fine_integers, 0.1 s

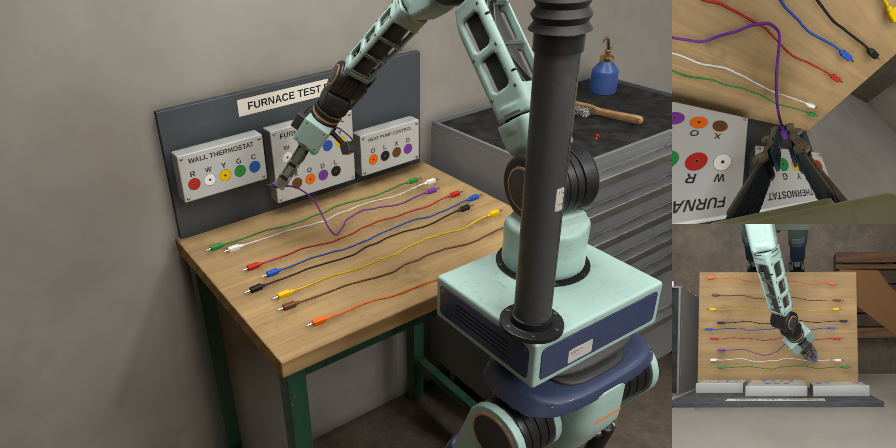R 644 169 151, 41 40 -82, -69 72 0, 11. Base. Camera -622 742 785, 77 -42 -48, -51 -86 -6
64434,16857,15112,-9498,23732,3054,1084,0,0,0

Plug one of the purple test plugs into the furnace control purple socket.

65070,12963,15212,-7468,24333,2412,39,-12,-22,0
